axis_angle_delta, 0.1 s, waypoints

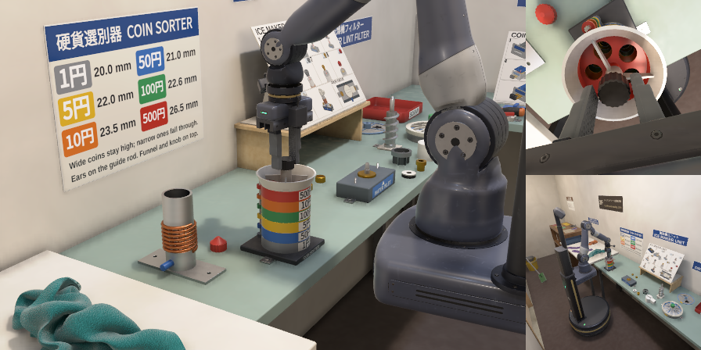R 405 -44 192, -1 0 -100, -34 -94 1, 39. Base. Camera -88 1067 586, 41 -85 -33, -90 -44 -1

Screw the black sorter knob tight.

position: -0.1 0.0 0.0; rotation: 0.00 0.00 -1.00 11.5; gripper: 0.0
base: 0.0 0.1 0.0
